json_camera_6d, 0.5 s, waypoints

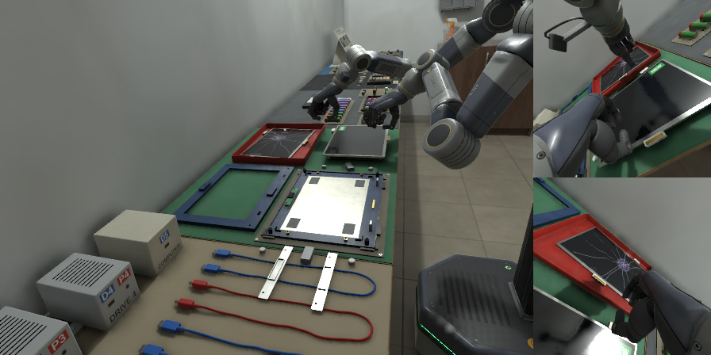R 206 -202 1262, 10 90 42, -94 -6 34, 12, tips 17 28 106, 17 66 107, 7 43 74, -10 40 66, -21 39 60. L 357 -150 1119, 0 89 46, 94 15 -30, 7, tips 18 -31 106, 18 -63 108, 7 -43 74, -10 -40 66, -22 -39 60. Base. Camera 444, -10 -90 -42
{"right": {"position": [0.206, -0.202, 1.262], "rotation": [-0.333, 0.430, -0.839, -0.938, -0.059, 0.341], "gripper": 0.012, "thumb": [0.017, 0.028, 0.106], "index": [0.017, 0.066, 0.107], "middle": [0.007, 0.043, 0.074], "ring": [-0.010, 0.040, 0.066], "little": [-0.021, 0.039, 0.060]}, "left": {"position": [0.357, -0.150, 1.119], "rotation": [0.335, -0.429, 0.839, 0.942, 0.153, -0.299], "gripper": 0.007, "thumb": [0.018, -0.031, 0.106], "index": [0.018, -0.063, 0.108], "middle": [0.007, -0.043, 0.074], "ring": [-0.010, -0.040, 0.066], "little": [-0.022, -0.039, 0.060]}, "base": [0.000, 0.000, 0.000]}

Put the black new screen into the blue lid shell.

{"right": {"position": [0.204, -0.200, 1.263], "rotation": [-0.332, 0.432, -0.838, -0.938, -0.058, 0.342], "gripper": 0.012, "thumb": [0.017, 0.028, 0.106], "index": [0.017, 0.066, 0.107], "middle": [0.007, 0.044, 0.074], "ring": [-0.010, 0.040, 0.066], "little": [-0.021, 0.039, 0.060]}, "left": {"position": [0.354, -0.149, 1.119], "rotation": [0.335, -0.431, 0.838, 0.942, 0.151, -0.299], "gripper": 0.007, "thumb": [0.018, -0.031, 0.106], "index": [0.018, -0.063, 0.108], "middle": [0.007, -0.044, 0.074], "ring": [-0.010, -0.040, 0.065], "little": [-0.021, -0.039, 0.059]}, "base": [-0.031, -0.018, 0.000]}
